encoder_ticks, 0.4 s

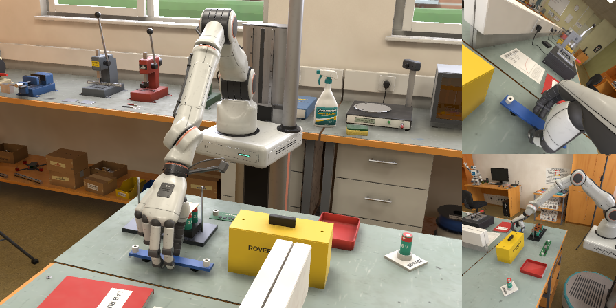R joints -18 45 87 -18 13 14, 766 235 28, 0 -1 -100, 97 24 0, 37, tips 22 37 176, 34 96 178, 9 96 178, -14 57 86, -31 57 78. Torso joints 525. Base. Camera 1651 927 686, -81 -48 -33, -52 85 2
1847,2560,3040,1846,2193,2206,37,22,37,176,34,96,178,9,96,178,-14,57,86,-31,57,78,525,0,0,2048

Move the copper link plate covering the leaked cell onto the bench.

1848,2550,3042,1855,2202,2192,38,22,37,176,34,96,178,9,95,178,-14,57,93,-30,55,82,525,0,0,2048
